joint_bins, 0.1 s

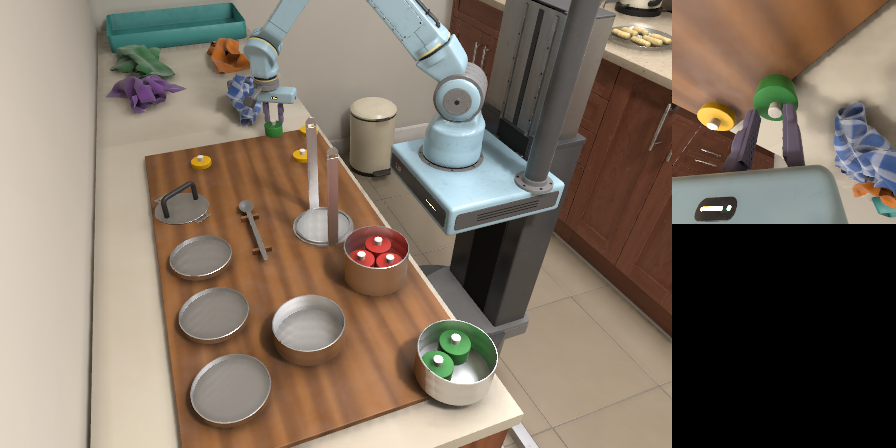R joints 39 38 3 105 -14 42 75, 468 -299 902, 0 0 -100, 87 -50 0, 27. Torso joints 526. Base. Camera 730 971 1544, -27 -74 -62, -94 34 0

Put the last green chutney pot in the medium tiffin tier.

128 129 128 128 128 127 128 97 128 128 128 128
